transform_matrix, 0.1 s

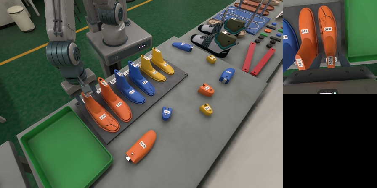R 429 -321 84, -1 0 -100, 15 -99 0, 54. Base. Camera 830 -324 563, -49 33 -81, 57 82 -1
matrix: 0.988 0.154 -0.006 0.429 0.154 -0.988 0.001 -0.321 -0.006 -0.001 -1.000 0.084; gripper: 0.054
base: 0.000 0.000 0.000

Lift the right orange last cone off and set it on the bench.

matrix: 0.988 0.153 -0.005 0.429 0.153 -0.988 0.000 -0.321 -0.005 -0.001 -1.000 0.084; gripper: 0.014
